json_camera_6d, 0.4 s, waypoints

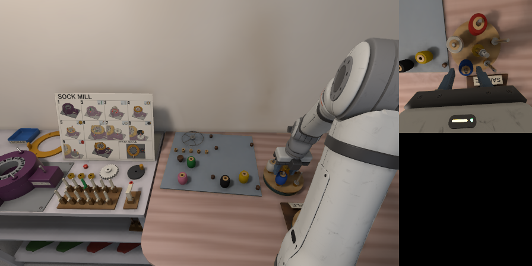R 325 148 752, 1 69 72, 100 1 -2, 51. Base. Camera 721, 0 -76 -65
{"arm": {"position": [0.325, 0.148, 0.752], "rotation": [0.021, -0.724, 0.690, 1.000, 0.012, -0.019], "gripper": 0.051}, "base": [0.000, 0.000, 0.000]}

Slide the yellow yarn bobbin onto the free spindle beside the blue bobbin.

{"arm": {"position": [0.260, 0.123, 0.754], "rotation": [0.022, -0.688, 0.725, 1.000, 0.011, -0.020], "gripper": 0.051}, "base": [0.000, 0.000, 0.000]}
